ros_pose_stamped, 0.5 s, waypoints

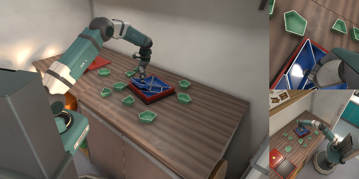R 590 -249 81, -46 -37 -81, 66 47 -59, 0, tips 33 50 120, 20 51 123, 5 40 64. Base. Camera -333 -409 640, 81 20 -56, 25 -97 1
pose: {position: {x: 0.5900, y: -0.2492, z: 0.0808}, orientation: {x: -0.429, y: -0.848, z: 0.283, w: 0.129}}
gripper: {position: 0.0000}
thumb: {thumb_x: 0.0333, thumb_y: 0.0500, thumb_z: 0.1195}
index: {index_x: 0.0201, index_y: 0.0507, index_z: 0.1228}
middle: {middle_x: 0.0054, middle_y: 0.0399, middle_z: 0.0643}
base: {forward: 0.0000, left: 0.0000, turn_left: 0.000}

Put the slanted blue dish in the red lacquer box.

pose: {position: {x: 0.5886, y: -0.2495, z: 0.0535}, orientation: {x: -0.447, y: -0.841, z: 0.278, w: 0.125}}
thumb: {thumb_x: 0.0293, thumb_y: 0.0560, thumb_z: 0.1175}
index: {index_x: 0.0201, index_y: 0.0467, index_z: 0.1218}
middle: {middle_x: 0.0054, middle_y: 0.0399, middle_z: 0.0642}
